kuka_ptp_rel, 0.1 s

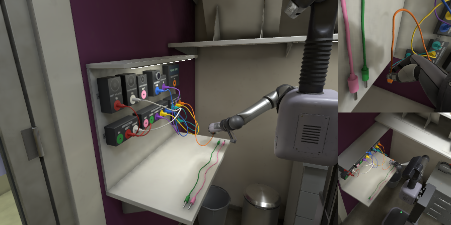R joints 124 92 23 131 -3 64 -134, 426 -367 58, 25 -71 -66, 96 26 8, 0, tips 12 32 106, 13 46 106, 5 37 55, -8 35 49. Torso joints 802. Base. Camera 168 723 534, 42 -86 -30, -90 -43 -4

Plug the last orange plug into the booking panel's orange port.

PTP_REL {A1 -0.98, A2 4.14, A3 4.26, A4 -0.33, A5 1.93, A6 -5.73, A7 -2.92}
GRIP(0.6)
